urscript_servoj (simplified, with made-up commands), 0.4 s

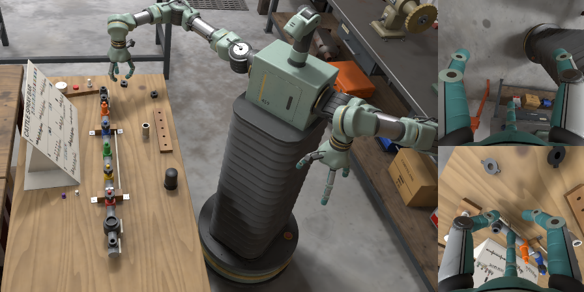R joints 67 101 -68 90 -120 108 66, 277 -660 1011, 0 0 -100, 36 93 0, 45, tips 0 -31 146, 26 15 147, -26 15 147. L joints 143 58 -115 110 -103 126 -85, 380 325 1215, 0 0 -100, 0 -100 0, 142, tips 0 82 147, 71 -41 147, -71 -41 147. Torso joints 397. Base. Camera 1316 493 2154, -62 -36 -70, -60 79 13
right: servoj([1.1696, 1.7645, -1.1838, 1.5729, -2.1026, 1.8920, 1.1583])
right: rq_move(174)
right: set_thumb([0.000, -0.031, 0.146])
right: set_index([0.026, 0.015, 0.147])
right: set_middle([-0.026, 0.015, 0.147])
left: servoj([2.4907, 1.0187, -2.0112, 1.9259, -1.7920, 2.1922, -1.4870])
left: rq_move(0)
left: set_thumb([0.000, 0.082, 0.147])
left: set_index([0.071, -0.041, 0.147])
left: set_middle([-0.071, -0.041, 0.147])
set_torso([0.397])
set_base([0.000, 0.000, 0.0000])

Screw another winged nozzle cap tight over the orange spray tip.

right: servoj([1.1774, 1.8799, -1.4392, 1.4751, -1.9049, 1.6005, 0.9988])
right: set_index([0.027, 0.015, 0.147])
right: set_middle([-0.026, 0.016, 0.147])
left: servoj([2.4890, 1.0171, -2.0117, 1.9238, -1.7924, 2.1913, -1.4878])
set_base([0.000, 0.000, -0.0002])
